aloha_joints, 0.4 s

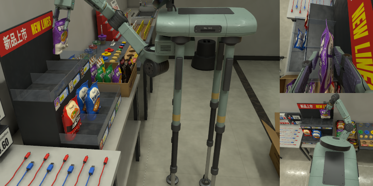R joints 39 124 -55 67 -50 103 -37, 691 139 1273, 12 50 -86, 99 1 14, 39. Torso joints 599. Base. Camera 121 1408 1568, 13 -88 -46, -99 -13 -3
[0.686, 2.162, -0.952, 1.177, -0.873, 1.796, -0.648, 0.33, 0.599, 0.000, 0.000, 0.000]

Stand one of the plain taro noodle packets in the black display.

[0.442, 2.158, -0.995, 1.143, -0.984, 1.747, -0.506, 0.30, 0.600, 0.000, 0.000, 0.000]
